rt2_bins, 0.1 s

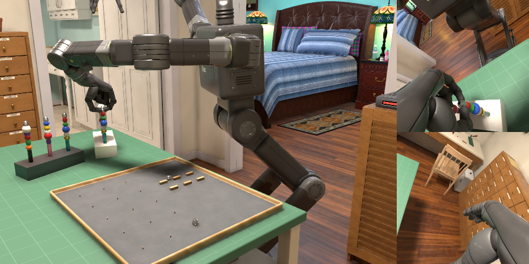R 418 -371 478, 0 0 -100, 100 0 0, 96, tips 15 -12 123, 21 106 124, 4 106 125, -13 107 122, -28 104 102. L 476 106 142, 0 -1 -100, 86 50 -1, 2, tips 18 -34 106, 19 -57 108, 7 -45 63, -10 -42 56, -22 -42 51. Base. Camera 479 1350 423, -24 -93 -28, -97 26 -1

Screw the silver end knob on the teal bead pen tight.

0 128 128 128 128 128 128 0 128 128 128 128 128 128 128 128 128 128 128 128 128 128 128 128 128 128 128 128 90 255 128 128 128 128 128 128 128 128 128 128 128 128 128 128 128 128 128 128
